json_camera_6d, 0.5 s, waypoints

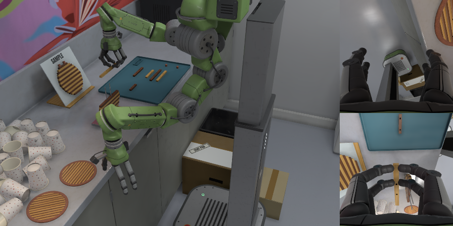R -262 -221 1684, 3 82 57, 92 20 -35, 6, tips 18 -11 130, 18 11 130, -18 11 131, -18 -12 131. L -180 226 1276, 3 83 56, -60 -44 67, 126, tips 18 74 147, 18 -74 147, -18 -74 147, -18 74 147. Base. Camera 940, -3 -83 -56
{"right": {"position": [-0.262, -0.221, 1.684], "rotation": [0.400, -0.532, 0.747, 0.916, 0.204, -0.345], "gripper": 0.006, "thumb": [0.018, -0.011, 0.130], "index": [0.018, 0.011, 0.130], "middle": [-0.018, 0.011, 0.131], "ring": [-0.018, -0.012, 0.131]}, "left": {"position": [-0.180, 0.226, 1.276], "rotation": [-0.802, 0.356, -0.480, -0.597, -0.436, 0.674], "gripper": 0.126, "thumb": [0.018, 0.074, 0.147], "index": [0.018, -0.074, 0.147], "middle": [-0.018, -0.074, 0.147], "ring": [-0.018, 0.074, 0.147]}, "base": [0.000, 0.000, 0.000]}

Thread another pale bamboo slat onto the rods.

{"right": {"position": [-0.258, -0.172, 1.600], "rotation": [0.399, -0.527, 0.750, 0.916, 0.202, -0.346], "gripper": 0.000, "thumb": [0.018, -0.001, 0.123], "index": [0.018, -0.006, 0.119], "middle": [-0.018, -0.007, 0.119], "ring": [-0.018, 0.006, 0.119]}, "left": {"position": [-0.180, 0.226, 1.276], "rotation": [-0.802, 0.355, -0.481, -0.597, -0.436, 0.673], "gripper": 0.126, "thumb": [0.018, 0.074, 0.147], "index": [0.018, -0.074, 0.147], "middle": [-0.018, -0.074, 0.147], "ring": [-0.018, 0.074, 0.147]}, "base": [0.000, 0.000, 0.000]}
